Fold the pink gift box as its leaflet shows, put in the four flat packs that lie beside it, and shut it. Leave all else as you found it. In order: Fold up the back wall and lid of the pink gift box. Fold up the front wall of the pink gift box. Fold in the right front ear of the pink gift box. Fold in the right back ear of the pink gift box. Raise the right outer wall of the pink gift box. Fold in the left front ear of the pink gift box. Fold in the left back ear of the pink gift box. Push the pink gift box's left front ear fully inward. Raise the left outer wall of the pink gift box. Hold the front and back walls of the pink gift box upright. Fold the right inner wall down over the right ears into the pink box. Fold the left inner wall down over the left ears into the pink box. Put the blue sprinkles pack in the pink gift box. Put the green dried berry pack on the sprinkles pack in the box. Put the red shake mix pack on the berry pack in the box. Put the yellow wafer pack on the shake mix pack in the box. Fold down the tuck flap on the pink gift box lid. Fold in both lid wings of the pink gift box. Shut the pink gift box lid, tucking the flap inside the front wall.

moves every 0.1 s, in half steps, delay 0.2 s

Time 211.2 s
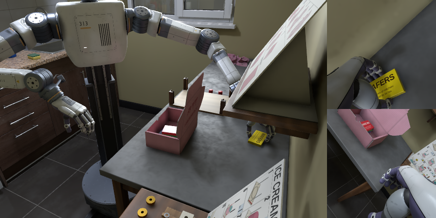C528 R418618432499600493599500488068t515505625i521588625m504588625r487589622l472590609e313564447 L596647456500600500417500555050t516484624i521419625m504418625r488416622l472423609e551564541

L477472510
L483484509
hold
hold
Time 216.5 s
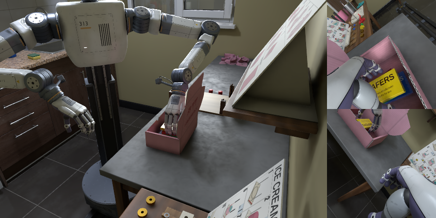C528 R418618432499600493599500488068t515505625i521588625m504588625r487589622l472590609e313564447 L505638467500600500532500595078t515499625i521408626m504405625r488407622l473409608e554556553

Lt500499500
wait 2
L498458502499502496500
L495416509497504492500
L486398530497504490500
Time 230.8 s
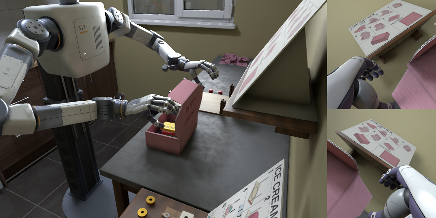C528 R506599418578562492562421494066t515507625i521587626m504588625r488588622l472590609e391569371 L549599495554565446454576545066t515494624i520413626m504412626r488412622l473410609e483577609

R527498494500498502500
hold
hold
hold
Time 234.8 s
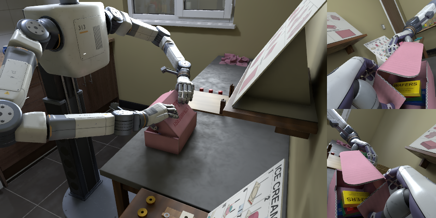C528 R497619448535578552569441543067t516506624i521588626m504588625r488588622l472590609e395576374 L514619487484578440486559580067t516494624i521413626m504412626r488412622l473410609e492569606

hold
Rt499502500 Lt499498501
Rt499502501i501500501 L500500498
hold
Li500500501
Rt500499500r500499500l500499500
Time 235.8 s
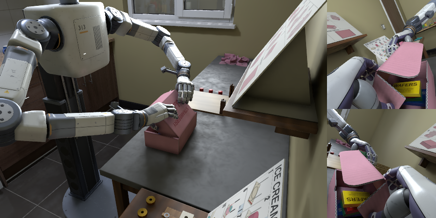C528 R496618448534580549572444541065t514506625i521586626m504587625r488583622l473584609e396571372 L514619486484578440486559580067t514494625i521412626m504412626r488412622l473410609e492569606

R490478500492516513500t502506500i500497500m500498500r500498500l500499500 Li499504500
R487478496490516514500t501506500i500497500m500497500l500498500 Lt501494500i500505500m500502500r500502500l500501500
R489480492488516514500t501496500i500504500m500502500r500506500l500506500 Lm500502500r500502500l500502500
R487476494488518516500t501494499e543396506 Lt500498500e500500500
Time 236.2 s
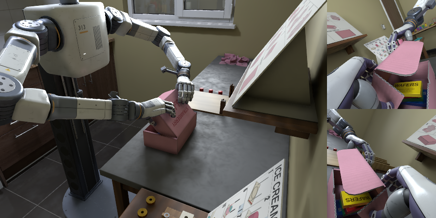C528 R494614447532585541580452536057t514511625i521583626m504584625r488581622l473583609e406549368 L514619486484578439486559580063t515491625i521412626m504414626r488417622l473415609e492569606

R482470499485524520500e545388513 Lt500499500i500504500
R479464507484526525500t500495500i500504500m500504500r500505500l500503499e553390528 Li500503500
R483464519482528527500m500504500e563398539 Lt499500500
R491470532480530527500e574418547 Lm500499500
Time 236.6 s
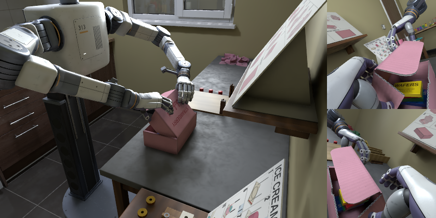C528 R491610446527591530589464528067t515505624i521587626m504587625r488588622l473590609e412534369 L514619486484578439486559580062t515491625i521412625m504416626r488419622l473417609e492569606

R505480548480530527500i500501500e594440563
R519492560480528525500e608464575 Lt500500499i500502500
R529504569482528525500e614488584
R529514570482530525500e614496598
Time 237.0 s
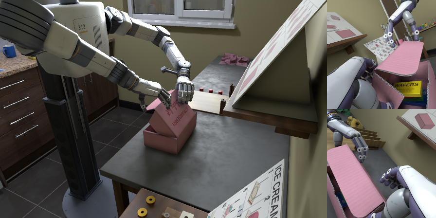C528 R490605454513599512599486510073t515503625i521590626m504591625r487591622l473592608e432515382 L514619486484578440486559580064t514492624i521412625m504415626r488419622l473417609e492569606

R529520569482530525500 Lt500499501
R523520559485526522500e583506595
R514512536492516513500e544512552
L500500498
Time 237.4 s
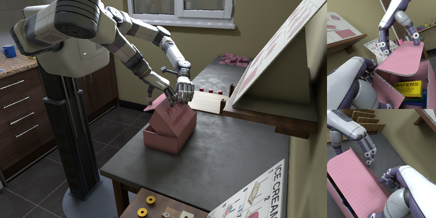C528 R495608467497600498600503491073t515503625i521590626m504591625r487591622l473592608e452515401 L514619487484578439486559580065t514493624i521412625m504415626r488419622l473417609e492569606

Rt500501500m500499500r500495500l500496501
Rt500505500i500498500m500498500r500501500l500501500
Rt500509500i500496500m500497500r500501500
Rt500507500r500497500l500499500 Lt501499500
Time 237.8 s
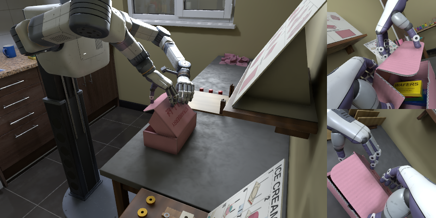C528 R496608468494600498599505488071t515504625i521590626m504590625r488589622l473590609e454516403 L514619486484578440486559580065t514494625i521412625m504415626r488419622l473417609e492569606

Rt500505500i500496500m500497500r500493500l500493501
Rt500503500i500496500m500497500r500492500l500492501
Ri500496500
R496506501498502498500t500501500r500499500l500499500
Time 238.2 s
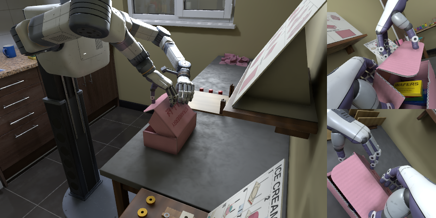C528 R496608468494600498599505488063t515509625i521588625m504586625r488584622l473585609e454516403 L514619486484578440486559580065t514494625i521412625m504415626r488419622l473417609e492569606

R494510501495506493500t500499500i500498500m500501500r500503500l500501500e509522503
R492510501t500497500i500499500m500502500r500505500l500503501e509524503 L517496495508506497500
R496506501497502496500i500501500r500505500l500505500e504516499 L541488488521516495500e545462465
Rt500498500i501500500 L561488475529522492500t501499500i500499500m500498500r500494500l500493500e566452440
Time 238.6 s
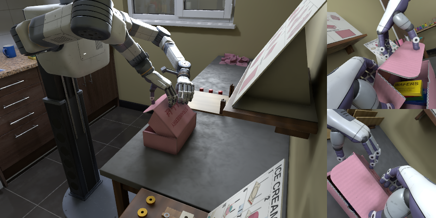C528 R495610468498600495599502486064t515508625i521588625m504586625r487585622l473586610e455519404 L515619486484579441488558581065t515494625i521414625m504415626r488419622l473417609e493568605

Ri500499500l500502499 L568500466533522493500
R500502498i500499500 L566504458533522491500t500501500
L562508456533522491500
L550518444531522491500
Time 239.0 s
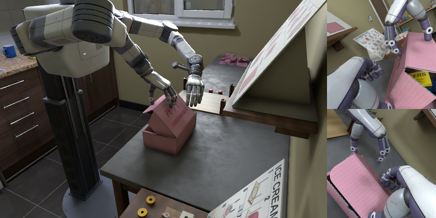C528 R495610468498600495599501486066t515506625i521588625m504587625r487588622l473587610e456519404 L528619481481590462504539592065t515493625i521413625m504413626r488413622l473410609e506559590

L538530430531522491500
Rt499499499 L512544421531524489500
Rt499501499m500499500r500499500l499502499 L485554425530526487500
R496508501499498490500t500504500i500497500r500494500l499497499e501520494 L456564434526524486500
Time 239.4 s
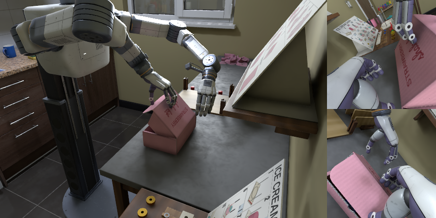C528 R495610468498600495599501486067t515506624i521588625m504587625r487588622l473586610e456519404 L535624469482597486521518596066t515494625i521413625m504413626r488413622l473410609e515556566

R492514501496498476500t500507500i500495500m500498500l499498499e504548489 L437566445522522487500
R490520501497496466500t500508500i500494500m500497500r500495500l499497499e507560493 L444550464513516490500
R490524501496494462500t500507500i500493500m500496500r500496500l500498499e507566495 L466524487505508495500
R490526503496490460500t500506500i500493500r500496500l500497500e506568499 L486506502
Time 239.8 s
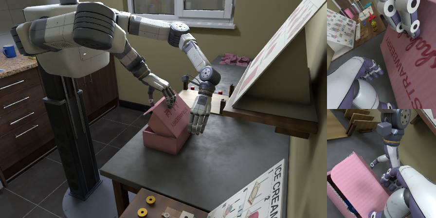C528 R494612468511599493598488487061t515510624i521587625m504585625r488582622l473583609e456526402 L525637458490599503537501593066t515494625i521413625m504413626r488413622l473410609e516557547

R490528503496488460500t500506500i499493500m500497500r500496500l500497500e501578496
R492528501498486460500t500506500i499493500m500497500e487588482
R492528499500486460500t501506500i500494500m500497500r500498500l500498500e474602474
R494522499499488470500t501507500i500495500m500497500r500498500l500498500e474578478 Lt501500500
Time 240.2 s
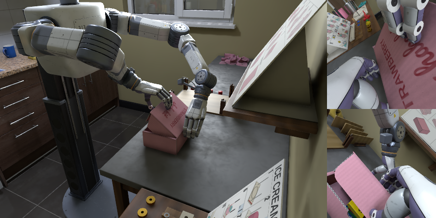C528 R494617469538592493592461495054t515513624i521582625m504581625r488578622l473580609e456541401 L524637458490599504537500593066t514494625i521413625m504413626r488413622l473410609e516557548

Ri500494500r500497500l500497500
R502504500t501506500m500498500r500497500l500497500
Ri500494500m500498500 Lt502500500
Rt501506499i500494499m500498499r500498500l500498500
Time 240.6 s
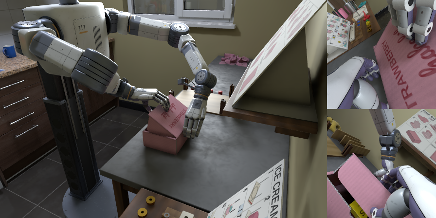C528 R493619469550586495586450500049t515516624i521580625m504578625r488575622l473577609e453551398 L524637458490599504537500593066t514494625i521413625m504413626r488413622l473410609e516557548

R500504498502500498500t500504500i500496500m500499500r500499500l500499500
R494514501501498494500t500501500i500499500m500501500r500501500l500501500e491526497 Li501500500
R488524502499496494500m500500501r500501500l500501500e487536494 Lt502499500
R486526502500496498500e485536492
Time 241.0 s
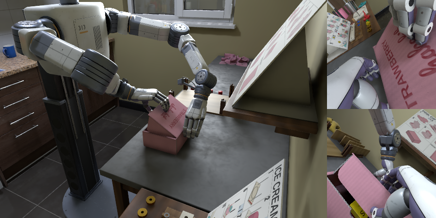C528 R493620469552585496585448500048t515516625i521581625m504577625r488573622l473575609e452552398 L524637458490599504537500593066t514494624i521413625m504413626r488413622l473410609e516557548

R488524502499498506500t500504500m500499500e484528490
R492522503500498512500t499509499i500495500m500497499e486518490
R494520503499498518500t500506499i500497500m500498499e491506491
R494518503500500526500t500499500i500499500m500499500
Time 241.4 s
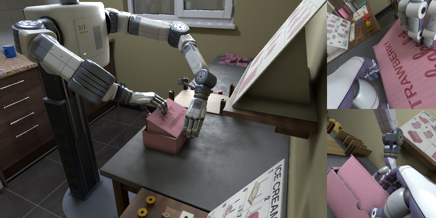C528 R490624470550587496587450502048t516517625i521581626m504579625r488574622l473576609e449558396 L524637458490599504537500593066t515494624i521413625m504413626r488413622l473410609e516557548

R492516501499502535500t500496500i500502500m500501501r500501500l500501500
R492514501498502539500t500492501i500504500m500503501r500503500l500503500
R492514501498500541500t500496500i500501500m500499500r500501500l500501500e510466502
R494514501499500536500t500497500i500502500m500501500r500502500l500502500e511468504
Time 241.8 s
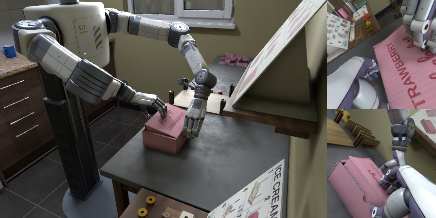C528 R488628470531595495595469502051t516515625i521583626m504581626r488575622l473577609e449556395 L524637458490599504537500593066t515493624i521412625m504413626r488413622l473410609e516557548

R494514501501500530500t500494500i500503500m500503500r500510500l500509500
R496516503501500522500t500495500i500502500m500503499 Li499500500
R498514502500500514500m500502499
R500512500 Lt501500499
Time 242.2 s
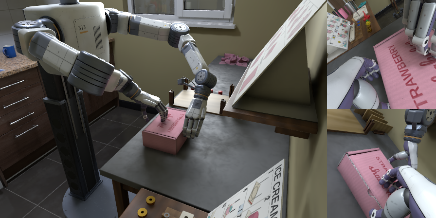C528 R486630470510599495599490502061t516510625i521585626m504586625r487584622l473586609e451551396 L524637458490599504537500593066t516493624i521413625m504413626r488413622l473410609e516557548

Ri501499500
Rm500499500 Lt501500500
Ri501498500
Rt499497500i501501501m500502501r500503500l500502500 Lt501501500i500499500m500499500r500498500l500499500
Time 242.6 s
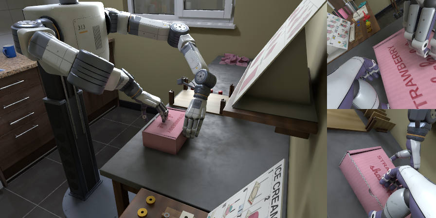C528 R486630471509599495600491502062t516509625i520585625m504586625r487586622l473587609e451551396 L523637458490599504537500593066t515494624i521412625m504413626r488413622l473410609e516557548

R502484490500496502500t499491500i502510501m500510500r500509500l499509498 L515474504498492498500t501508500i500493500m500493500r500492500l500494498
R508448474502490502500i502511500m500512500e476444463 L534440509495484497500t500510500m500493500
R515422451504486497500m500508500l500505498e453418440 L541418528493476497500t500508500
R508422432504484497500i499501500m500501500 L530418550493474497500t499501500
R497438415504484497500i499499500m500498500 L523428569493474495500
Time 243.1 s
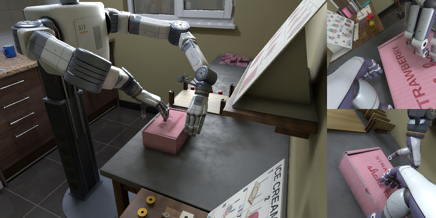C528 R488624467509600497599491506079t515501625i522595625m504596625r487594622l472595607e446542389 L528630459492600501530502595080t516502624i521406625m504407626r488406622l473406607e517550554

R494450406504486497500e392440427 L520438580493476495500
R493462400503486495500e383450435 L516448591493476497500
R491474398504488497500e374480442 L506456594491474497500
R486484397504490497500e365510448 L493464598493474497500
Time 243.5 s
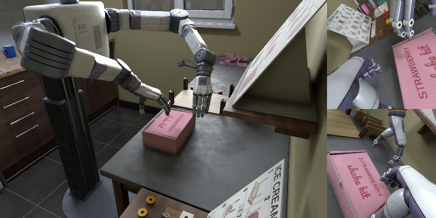C528 R487612450512599500598489516080t514500625i521595625m504595625r487594622l473596607e425529375 L533616473495600495513506599081t515501624i521406625m504406625r488405622l473406607e515540574

R486490395502490498500e366524458 L481470600493474495500
R488494423502492498500e408518478 L471476600493476495500
R496498462 L464484596493478497500
L472494571496484499500
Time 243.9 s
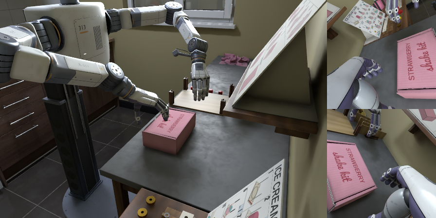C528 R485609432513599503596486523080t514500625i521595625m504595625r487594622l473596607e405531367 L532609491499599489497510599081t515501624i521406625m504406625r488405622l473406607e509535592

R502502502 L487500534
hold
hold
hold
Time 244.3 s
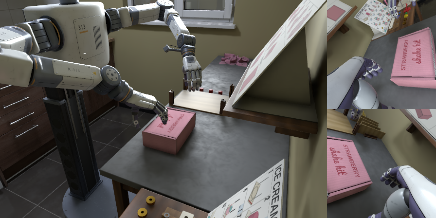C528 R485608428514599504596486525080t514500625i521595625m504595625r487594622l473596607e400532366 L526607505502599486486515598081t515501624i521406625m504406625r488405622l473406607e498533607

hold
hold
R500498502 L501500504
hold
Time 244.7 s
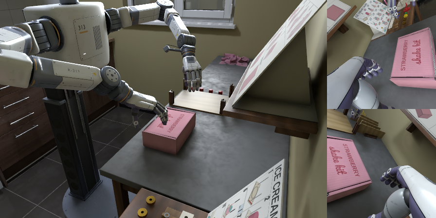C528 R485608427514599504596486524080t514500625i521595625m504595625r487594622l473596607e400532366 L526607504502599486486514598081t515501624i521406625m504406625r488405622l473406607e499533607

hold
R500500500 L500500500
hold
hold
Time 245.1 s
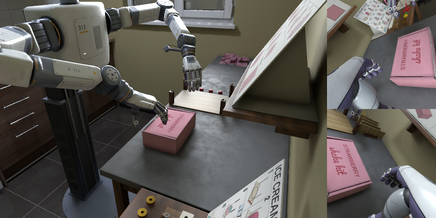C528 R485608427513599504596486524080t514500625i521595625m504595625r487594622l473596607e400532366 L526607505502599486486514598081t515501624i521406625m504406625r488405622l473406607e498533607

hold
hold
hold
hold
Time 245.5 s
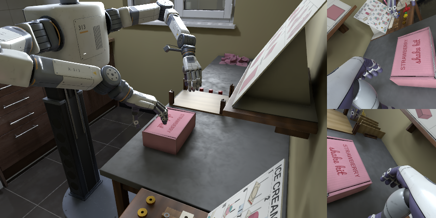C528 R485608428513599504596486524080t514500625i521595625m504595625r487594622l473596607e400532366 L526607505502599486486514598081t515501624i521406625m504406625r488405622l473406607e498533607

hold
hold
hold
hold
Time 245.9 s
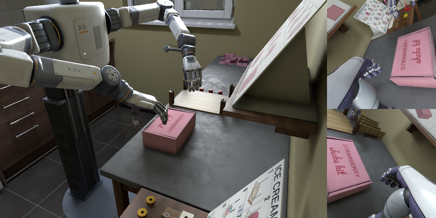C528 R485608427514599504596486524080t514500625i521595625m504595625r487594622l473596607e400532366 L526607505502599486486514598081t515501624i521406625m504406625r488405622l473406607e498533607

done
